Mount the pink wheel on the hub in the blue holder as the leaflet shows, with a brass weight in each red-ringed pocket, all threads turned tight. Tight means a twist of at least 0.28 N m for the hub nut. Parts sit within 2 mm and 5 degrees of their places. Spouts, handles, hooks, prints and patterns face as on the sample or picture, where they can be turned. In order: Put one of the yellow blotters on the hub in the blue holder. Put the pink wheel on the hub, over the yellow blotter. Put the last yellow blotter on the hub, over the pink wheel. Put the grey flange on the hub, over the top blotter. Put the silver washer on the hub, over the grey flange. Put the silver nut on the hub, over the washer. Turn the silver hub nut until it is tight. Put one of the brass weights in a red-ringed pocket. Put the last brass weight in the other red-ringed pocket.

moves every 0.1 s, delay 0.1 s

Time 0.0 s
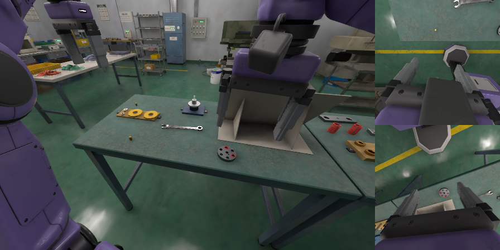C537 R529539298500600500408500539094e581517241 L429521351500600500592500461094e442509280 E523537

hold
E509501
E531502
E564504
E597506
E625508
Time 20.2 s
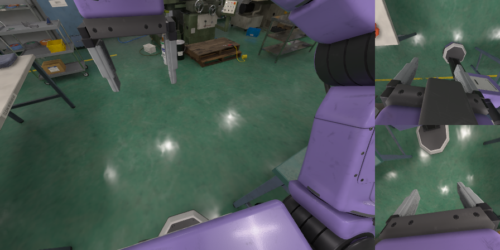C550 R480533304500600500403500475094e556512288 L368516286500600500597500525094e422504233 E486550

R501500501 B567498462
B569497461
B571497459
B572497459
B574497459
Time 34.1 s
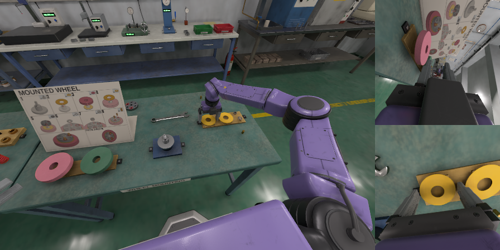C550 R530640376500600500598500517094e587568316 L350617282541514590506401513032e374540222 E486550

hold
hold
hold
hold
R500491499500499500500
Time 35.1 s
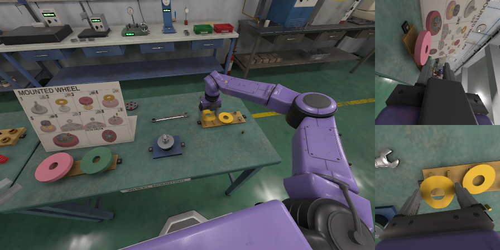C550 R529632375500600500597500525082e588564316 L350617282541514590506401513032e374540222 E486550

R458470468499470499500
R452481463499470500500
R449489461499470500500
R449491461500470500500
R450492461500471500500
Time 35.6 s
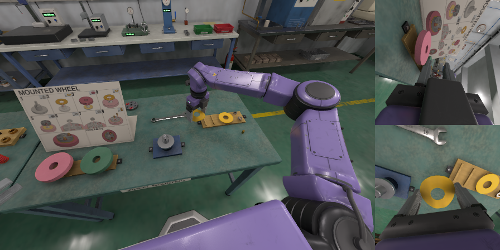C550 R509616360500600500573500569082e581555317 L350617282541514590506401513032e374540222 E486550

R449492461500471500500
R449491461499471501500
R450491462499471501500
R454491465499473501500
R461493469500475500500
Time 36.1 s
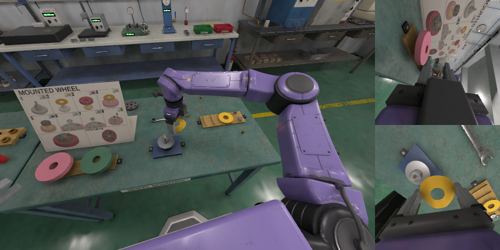C550 R485612341500600500533500594082e566551319 L350617282541514590506401513032e374540222 E486550

R474502480500482500500
R487510490500489500500
R497511498
hold
R501501500500500501500
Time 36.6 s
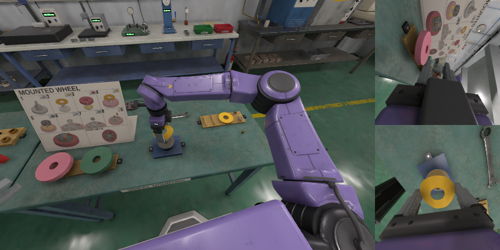C550 R474613333501600500507500600082e556551319 L350617282541514590506401513032e374540223 E486550

hold
hold
hold
hold
R501507500
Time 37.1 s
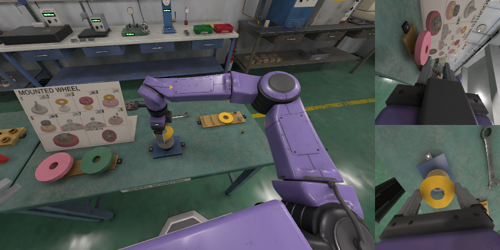C550 R474614333500600500507500600082e557551319 L350617282541514590506401513032e374540222 E486550

R501515500
R501524500
R500527500
R500526500
R500520500
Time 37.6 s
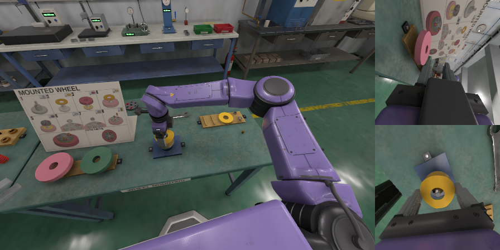C550 R474623333500600500507500600082e556555320 L350617282541514590506401513032e374540222 E486550

R500515500
R501513500
R501512500
R501511500
R500506500
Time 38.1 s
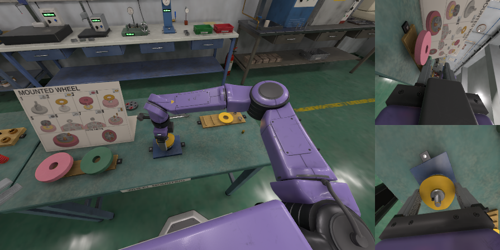C550 R474629333500600500507500600082e556559321 L350617282541514590506401513032e374540222 E486550

hold
hold
hold
R500500500500500500512
hold
hold
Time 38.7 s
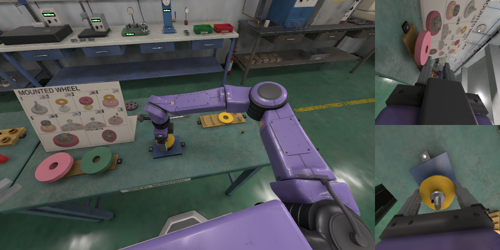C550 R474631333500600500507500600088e556560321 L350617282541514590506401513032e374540222 E486550

hold
hold
hold
R500491500500501500500 L501508501
R501481500500502500500 L501518503e494513504
R502466501500503500500e505487498 L501530504e491522504
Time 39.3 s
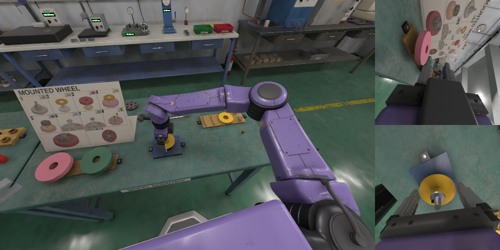C550 R474630333500600500507500600094e556559321 L350617282541514590506401513032e374540222 E486550

R506457503500505500500 L501536505
R519456511500511500500 L503532508
R534462519500518500500 L504522511
R547474526499521500500 L507512514
R553486530499522500500 L508506516
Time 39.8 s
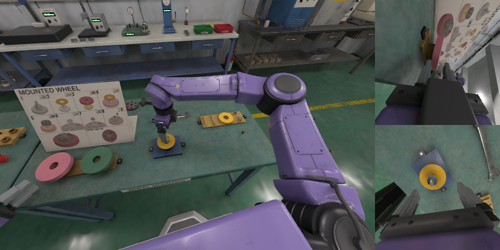C550 R481613337500600501521499598094e563552320 L352631286541513590505401512032e370551223 E486550

R555495532500522499500 L508503516
R555499532500522499500 L506502513
R555500531500521499500 L504502508
R556500531500521500500 L502500503500499500477
R556500531500522500500
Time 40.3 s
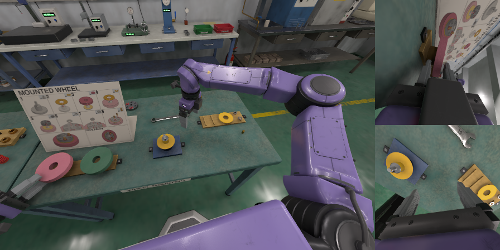C550 R505609351500600500554500584094e582551315 L354633292541514590506401513032e369553225 E486550

R556500532500522499500
R555500532500521499500 L500501500
R554500532500521499500
R554503531500522500500
R554508531500522499500
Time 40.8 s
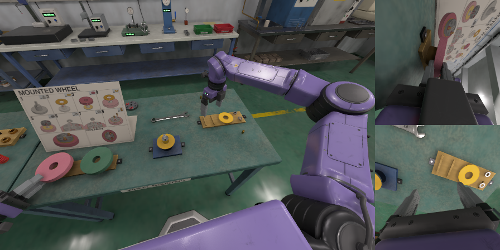C550 R531609366500600500579500561094e594553310 L354633292541513590505401512020e369553224 E486550

R550520528500523499500
R544532525501522499500
R534541519501520500500
R525541514501517500500
R514534508500512500500
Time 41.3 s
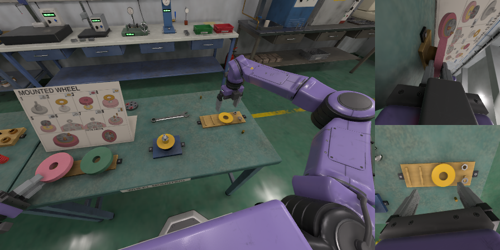C550 R553619378500600500596500529094e599559308 L354633292540513591505401512020e369553224 E486550

R506524504500507499500
R501513501
hold
hold
R500500500
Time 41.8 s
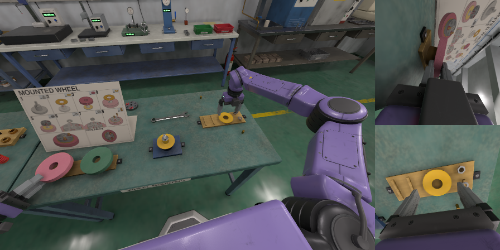C550 R557630380500600499599500517094e599563309 L354633292541513591505401512020e369553224 E486550

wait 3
L500492500501500500500
L501481501504500498500
L507468506508501496500
L516461511511502495500e505485497
L530463521509504496500
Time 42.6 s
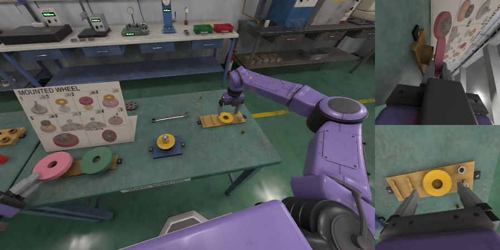C550 R557630380501600500598499517094e600563309 L355628293541509591503400508019e370550223 E486550

L541470528505505498500
L548476533502506500500
L550480534501506500500e511480517
L552482532501506500500e511483518
L554485530501506499500e511486518
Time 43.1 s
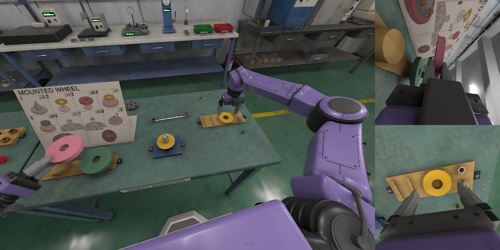C550 R557630380501600500598499517094e600563309 L370615304547501588501400501019e375540228 E486550

L556487527502506499500e510489517
L558489524501507499500
L560492521501507499500
L561493519501507500500e508496517
L561495517502506500500e508497520
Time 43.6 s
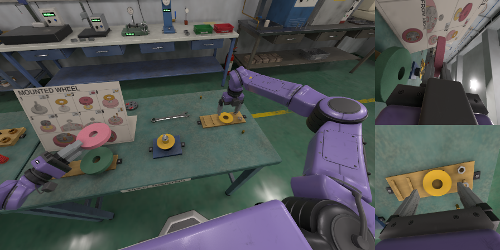C550 R557630380501600500598499517094e600563309 L399609318556501583500400501019e380533236 E486550

Re502504499 L562495515501507499500e509498521
L562496513501507499500e509501521
L563497510501507499500e509502521
L563498506501506499500e509503522
L564498503501506499500e510504523
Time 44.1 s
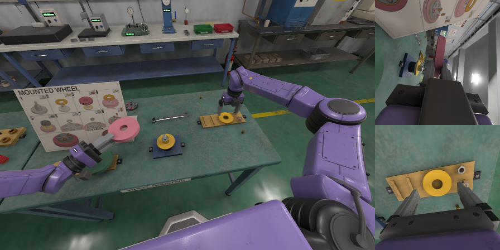C550 R557630380501600500598500518094e600564309 L428608325564501577501400501019e385532246 E486550

L564499499501506499500e511505524
L563500497501507499500e512507525
L558501496501506499500e512508525
L550502496501505499500
L534506497501504499500
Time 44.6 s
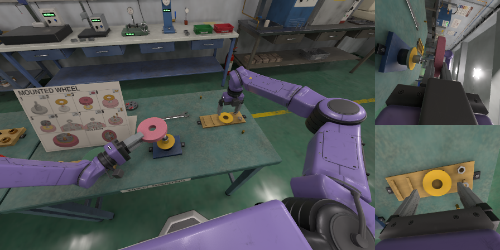C550 R557630380501600500598500517094e600564309 L457608326571501570501400501019e391534258 E486550

L518510498
L505508500
hold
hold
L500498499502500499500
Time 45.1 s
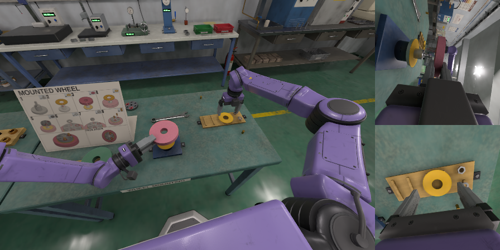C550 R557630380501600500598500517094e600564309 L466612325573501568501400501019e393538264 E486550

hold
hold
L500499500
hold
hold
hold
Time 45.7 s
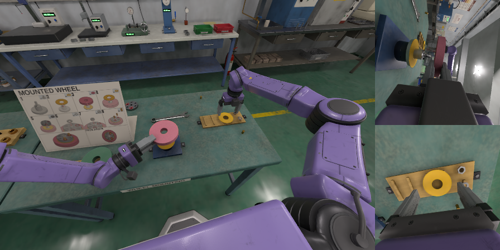C550 R557630380501600500598500517094e600564309 L466612325573501568500400500019e392538264 E486550

hold
hold
L500498499
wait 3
L500507499
L499515498
L499520498
L499517499
L500511499
